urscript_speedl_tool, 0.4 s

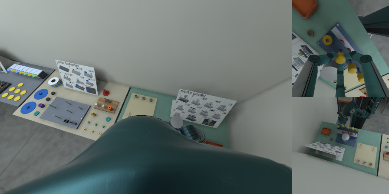R 258 672 69, 0 100 0, -100 0 -8, 21, tips 0 -19 152, 17 10 152, -16 9 152. Base. Camera 902, 0 87 49, 100 0 0

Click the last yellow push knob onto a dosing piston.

speedl(in_tool([0.000, -0.001, 0.030, 0.00, 0.00, 0.00]), a=5)
rq_move(245)
set_thumb([0.000, 0.000, 0.000])
set_index([0.000, 0.000, 0.000])
set_middle([0.000, 0.000, 0.000])
set_base([0.000, 0.000, 0.000])
